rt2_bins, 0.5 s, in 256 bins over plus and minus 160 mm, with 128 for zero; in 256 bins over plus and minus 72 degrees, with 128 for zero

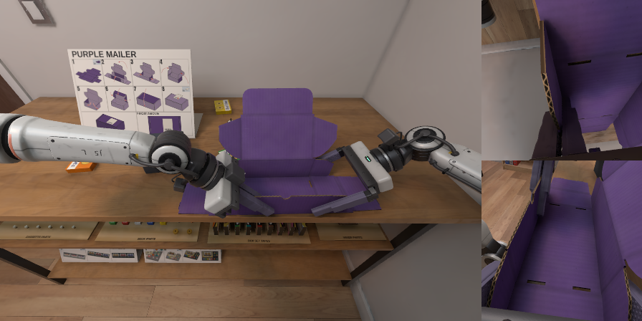R 484 -144 21, -11 81 -58, 99 13 0, 126. L 408 -30 27, 8 -70 -70, 99 12 0, 3. Base. Head 6 43. Camera 152 8 418, 73 7 -68, 10 -99 0

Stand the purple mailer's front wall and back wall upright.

0 128 128 128 128 128 128 9 129 128 128 128 128 128 196 128 128 128 128 128
